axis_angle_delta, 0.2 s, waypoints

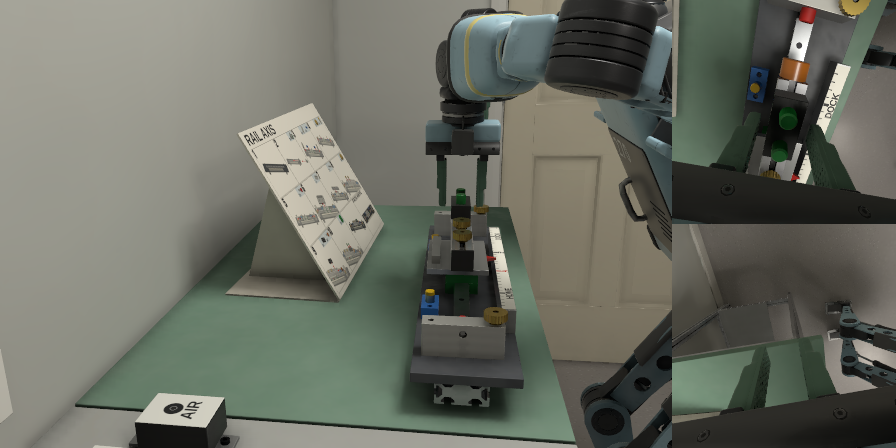R 370 -381 1066, 0 0 -100, -100 -5 0, 30. L 411 213 1008, 0 0 -100, -100 0 0, 46. Base. Camera 425 1235 1268, 17 -94 -28, -98 -17 -3

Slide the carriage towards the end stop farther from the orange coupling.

right position: 0.0 0.0 0.0
left position: 0.0 0.0 -1.8; rotation: -0.56 -0.72 -0.41 0.2
base: 0.0 0.0 0.0
